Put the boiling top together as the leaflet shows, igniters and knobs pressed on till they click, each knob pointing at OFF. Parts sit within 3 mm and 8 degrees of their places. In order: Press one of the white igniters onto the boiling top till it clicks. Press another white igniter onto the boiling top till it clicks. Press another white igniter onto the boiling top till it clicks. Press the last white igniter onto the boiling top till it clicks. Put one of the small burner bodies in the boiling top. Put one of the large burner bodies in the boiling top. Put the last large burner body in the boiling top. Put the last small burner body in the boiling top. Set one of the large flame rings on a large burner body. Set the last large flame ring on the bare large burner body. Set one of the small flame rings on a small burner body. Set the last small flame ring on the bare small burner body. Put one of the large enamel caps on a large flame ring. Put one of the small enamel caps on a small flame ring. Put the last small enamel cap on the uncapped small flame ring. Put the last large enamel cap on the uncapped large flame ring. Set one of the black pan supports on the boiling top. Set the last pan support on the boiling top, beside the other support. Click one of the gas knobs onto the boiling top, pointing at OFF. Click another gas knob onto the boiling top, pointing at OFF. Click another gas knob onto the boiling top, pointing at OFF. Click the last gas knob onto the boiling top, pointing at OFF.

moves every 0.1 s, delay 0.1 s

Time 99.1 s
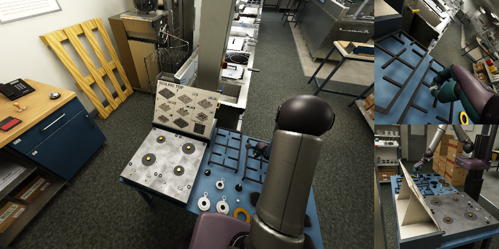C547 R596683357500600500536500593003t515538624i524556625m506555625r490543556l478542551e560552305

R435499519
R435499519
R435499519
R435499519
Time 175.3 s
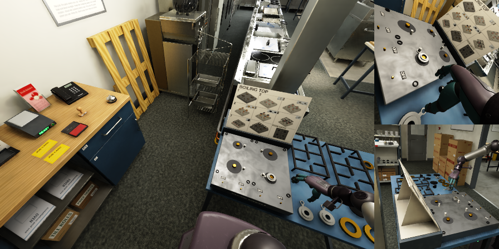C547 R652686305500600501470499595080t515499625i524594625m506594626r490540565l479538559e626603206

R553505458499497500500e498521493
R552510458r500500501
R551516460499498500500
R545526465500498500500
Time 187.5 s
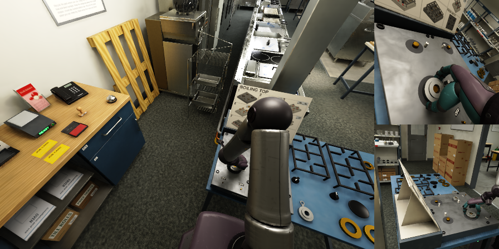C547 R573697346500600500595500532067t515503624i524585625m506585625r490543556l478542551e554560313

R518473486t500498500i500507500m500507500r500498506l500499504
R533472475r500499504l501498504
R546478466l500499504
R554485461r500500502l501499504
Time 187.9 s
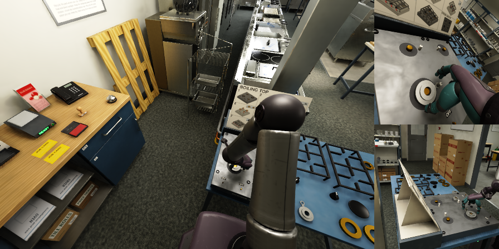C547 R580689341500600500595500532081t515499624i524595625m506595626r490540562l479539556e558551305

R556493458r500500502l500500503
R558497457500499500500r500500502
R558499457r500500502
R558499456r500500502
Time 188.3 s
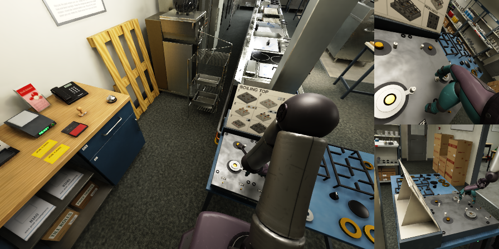C547 R601686326500600500594500533081t515499624i524595625m506595626r490540564l478539559e569548299

R557500457
R557500457
R557501457
R557502457
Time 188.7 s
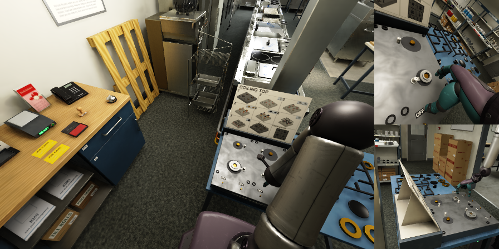C547 R618687314500600500594500533081t515499624i524595625m506595626r490540566l478539559e584548291

R557504457
R557507458
R556511458501499500500e548513455
R554516460e547518455
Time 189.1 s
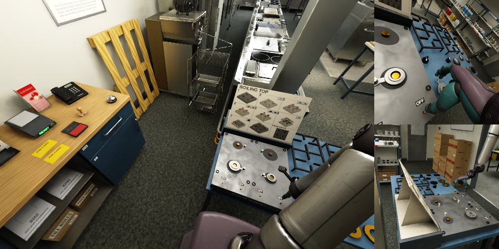C547 R638688300500600500594500533081t515499624i524595625m506595626r490540566l478539559e600551278

R550525462e546526460
R542532468e543533469
R528535479e535535482
R514531489e526530492
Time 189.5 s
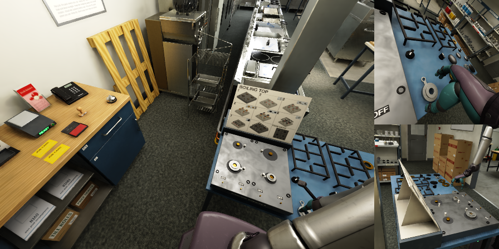C547 R654697289500600500594500534081t515499624i524595625m506595626r490540566l478539559e615561267

R504521496e514520499
Re506510501
hold
hold
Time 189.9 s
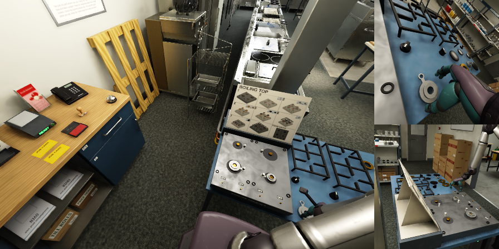C547 R656704287500600500594500534081t515499624i524595625m506595626r490540566l478539559e618566267

hold
hold
hold
R498499500
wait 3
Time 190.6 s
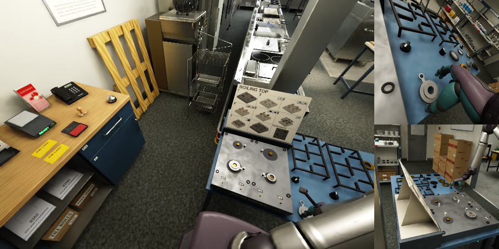C547 R656704287500600500594500534081t515499624i524595625m506595626r490540566l478539559e618566267

R498503499t500501500i500499500
R498508499t500506501i500497501m500497500r500500499l500500499
R498515499t500501500i500499500m500499500r500500501l501500500
R499519500r500500501
R499518500r500500501l500500501
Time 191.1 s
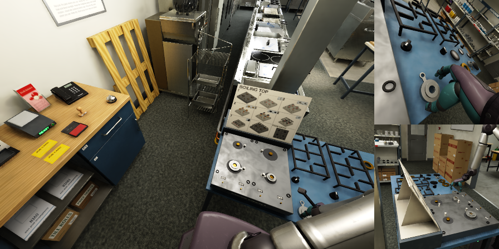C547 R656707287500600500594500534077t515502625i524593626m506593626r490540566l479539559e620569268

R499515499i500501500
R499508499
hold
hold
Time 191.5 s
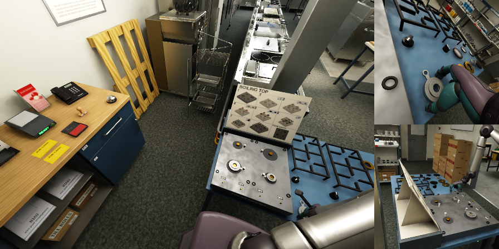C547 R656712287500600500594500534079t515500624i524594626m506594626r490540566l478539560e622573268

hold
Rt500504500i500496500m500495500
hold
Rt500504500i500496500m500495500
Rt500504500i500496500m500495500
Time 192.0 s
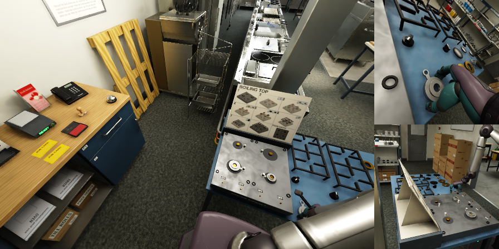C547 R656712287500600500594500534069t515505624i524589626m506588626r490540566l478539560e622573268

Rt500504500i500496500m500495500
Rt500504500i500496500m500495500
Rt500504500i500496500m500501500
Rt500499500i500496500
Ri500495500
Rt500509500i499497500m500495499r500500499l501500499
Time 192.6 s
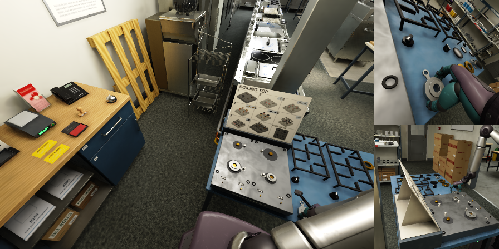C547 R656712287500600500594500534065t515506624i524584626m506587626r490540566l478539560e622573268

R499500499t501520499i499493500m500490499r500500497l501500497
Rt502528497i499490499m500487498
R499495500t502525497i499489499r500500497l501500497
R499485500t501526497i499487499m500487498r500500497l501500497
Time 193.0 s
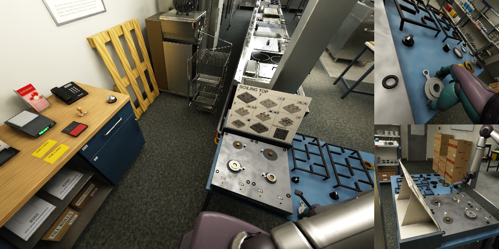C547 R656712287500600500594500534060t515509625i524584626m506585625r490540563l479539557e622573268

R496471503500499500500r500500497
R490456508500498500500r500500497l500500498
R481449516500494500500t501526496r500500497l500500498
R471449525500488500500
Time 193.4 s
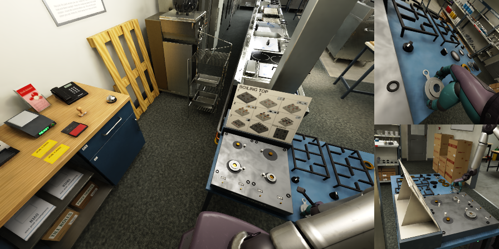C547 R653700289500600500593500537060t515509625i524583626m507584625r491540560l479539554e615562268

R463456533500483500500r499501498l500501498
R457465538500479500500
R454474540500477500500
R453480541500476500500t502525496r500501499l500501499
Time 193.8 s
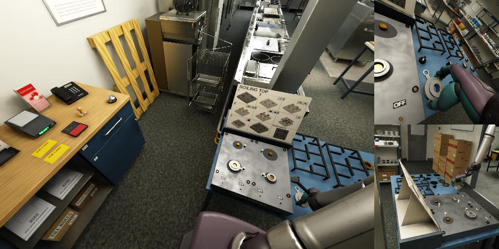C547 R640687301500600500583500556060t515509625i524583626m507584625r490540558l479540552e604550269

R452485542500476500500
R452488543500476500500
R451491543500476500500r500501499l500501499e489495509
R451494544500476501500e492498510
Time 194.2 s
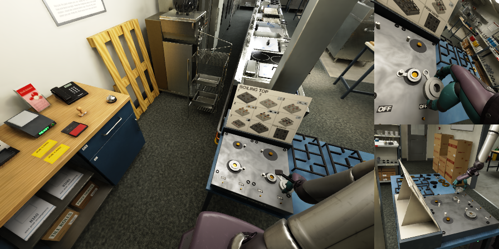C547 R624683316501600500564500577060t515509624i524583626m507584625r490541557l478541551e598546272

R451495543500476501500e492501513
R451497544501476500500r500502499
R451498544501476500500
R451499544501476500500
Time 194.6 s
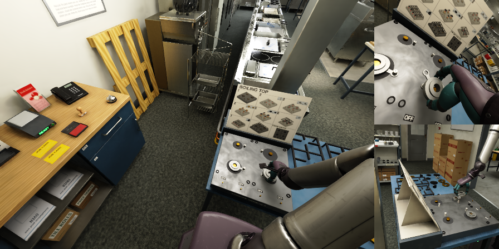C547 R607682331501600500540500592060t515509624i524583626m507584625r490543556l478542550e595547278

R451499543500476500500
R451499543500476501500
R451498543500476501500
R452498543501476501500
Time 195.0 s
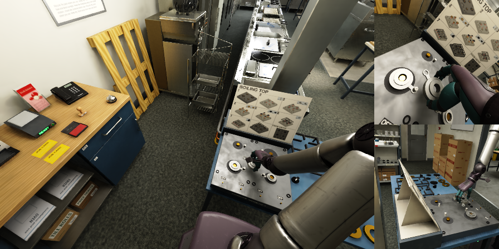C547 R589682347500600499509501600060t515509624i524583626m507584625r490543555l478542550e593549284

R451499543501476500500
R451499544501477500500
R450499544500479500500
R451498544500483500500
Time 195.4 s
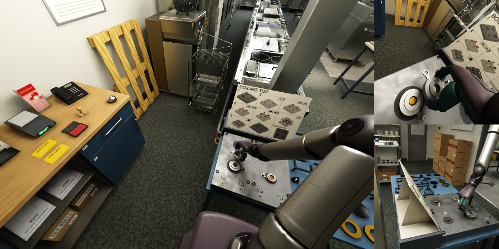C547 R574682360500600500486500599060t515509624i524583626m507584625r490543555l478542550e592554291

R456498538500488500500
R465498531501493500500
R477499520
hold
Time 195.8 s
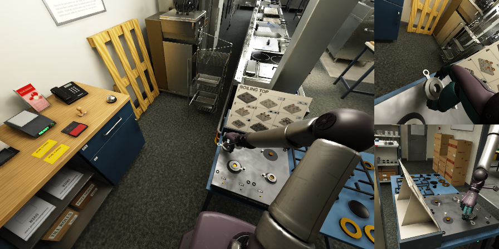C547 R562682372501600500475500597060t515509624i524583626m507584625r490543555l478542550e586557299

R496499502
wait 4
R501499499
hold
hold
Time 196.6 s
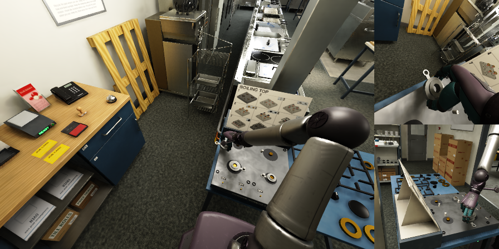C547 R560682373500600500475500597060t515509624i524583626m507584625r490543555l478542550e585557300

R501499498t500525497 B501497500
B503490500
B506478500
B509466500
B511455499
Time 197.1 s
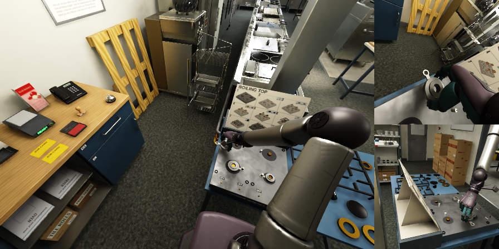C547 R562682373501600500475500597060t515509625i524583626m507584625r490543555l478542550e589557299

B514446499
B516439499
B517435500
B517434500
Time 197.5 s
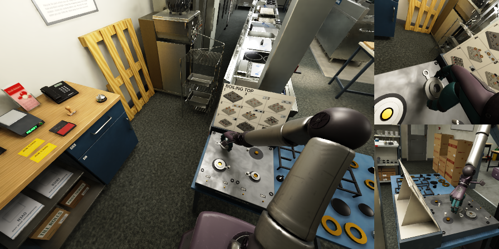C547 R561682373500600500475500597060t514509625i524583626m507584625r490543555l478542550e589557299

B517435500
B516437499
Rt502526497i499488499 B515441499
B514448500
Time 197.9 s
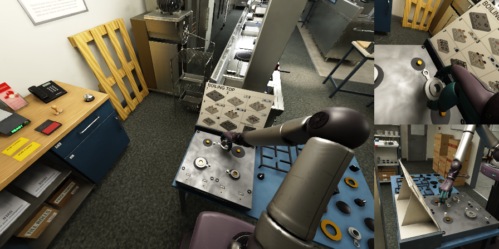C547 R560682373500600500475500597060t514509625i524583626m507584625r490543555l478542550e588557300

B512458500
B508468500
B505480500
B502491500
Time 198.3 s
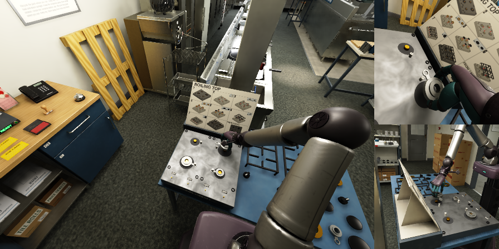C547 R560682373500600500475500597060t515509625i524583626m507584625r490543555l478542550e585557300

hold
hold
hold
hold
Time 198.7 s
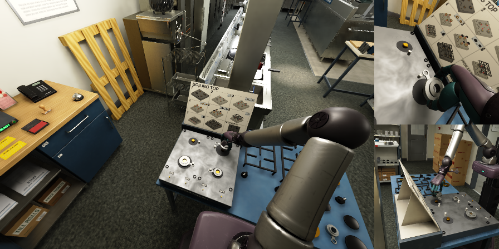C547 R561682373500600500475500597060t515509625i524583626m507584625r490543555l478542550e585557300

hold
hold
Rt503525496m499487497
hold
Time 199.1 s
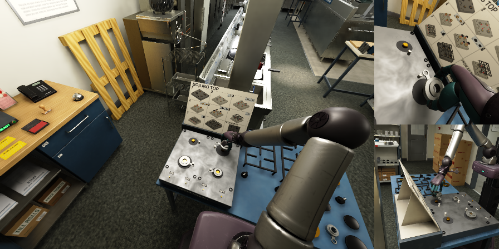C547 R561682373500600500475500597060t515509625i524583626m506584625r490543555l478542550e585557300

hold
R498503501
R496507502
R496514502
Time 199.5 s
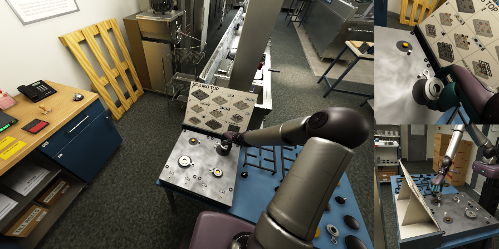C547 R560683373500600500474500597060t516509624i524583626m506584625r490543555l478542550e584558301

R498516501
R499512500t500526497
R500506499
hold
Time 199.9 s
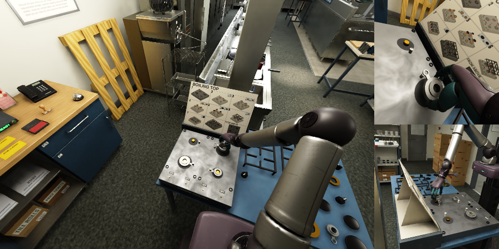C547 R559688374500600500475500597060t516509625i524583626m506584625r490543555l478542550e584561304

hold
hold
R500501499500499500500
R500502499500498500500
R500504499500497500500
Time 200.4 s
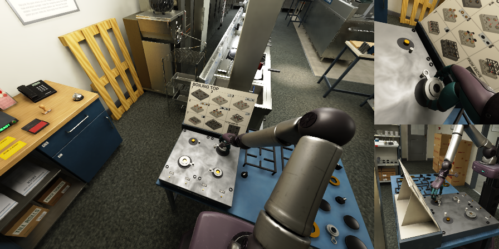C547 R559689374501600500474500596060t516509625i524583626m506584625r490543555l478542550e585562304

R501504499t500526496m500488498
hold
hold
hold
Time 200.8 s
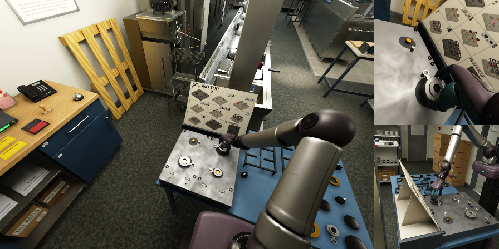C547 R560690374501600500472500596060t515509625i524583626m506584625r490543555l478542550e586563304

R500499499
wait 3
R500499499
R499499499500501500500
R499501499
R499503499
R500505499
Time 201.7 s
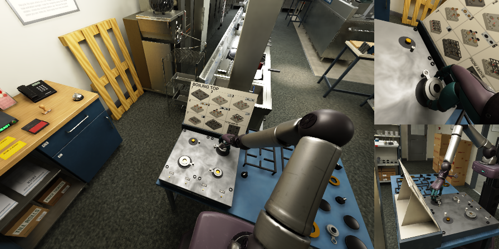C547 R559690374501600500473500596060t515509625i524583626m506584625r490543555l478542550e585563305

R500505499
R500505499
R500505499
R500506499
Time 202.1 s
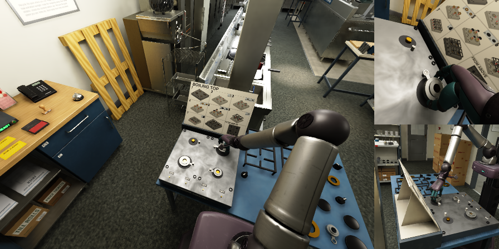C547 R559693374501600500473500596060t515509625i524583626m506584625r490543555l478542550e585565306

R501506498
R501506498
R500505498
R500505499
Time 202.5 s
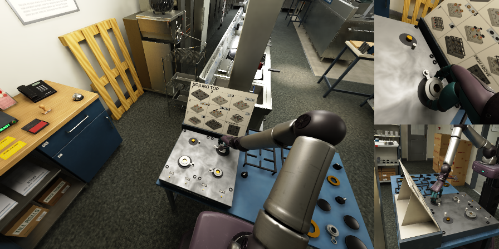C547 R559695374501600500473500596060t515509625i524583626m506584625r490543555l478542550e585567307

R500505499
R500505499
hold
hold
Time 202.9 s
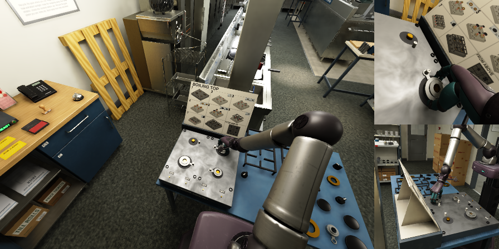C547 R559697374501600500473500596060t515509625i524583626m506584625r490543555l478542550e586568308

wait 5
R500499499t500513499i499494500m500493499
Rt500499500i500499500m500499500
Rt500498500i500502500m500502500
R500497499t500496500i500504500m500504500
R500489498t500491500i500510500m500510500r500499502l500499501
R502481497m500508500r500496504l501498505
